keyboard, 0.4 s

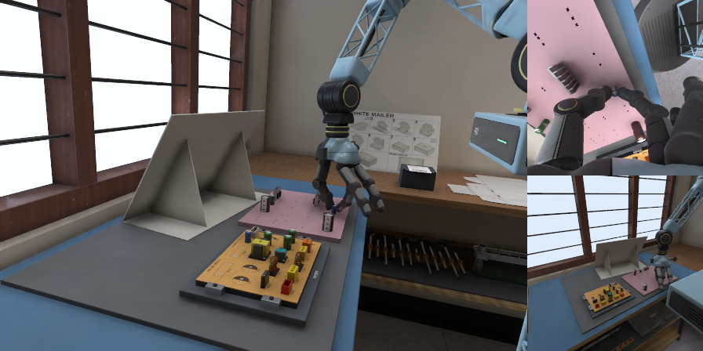R 206 278 896, 6 100 -6, 67 -9 -74, 7, tips 0 -16 175, 30 115 165, 0 14 178, -30 115 165. Base. Camera 330, 1 23 97, 100 -6 0

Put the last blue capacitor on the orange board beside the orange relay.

> a2 r25 s5 x7 index 0 -10 6 ring 0 -10 6
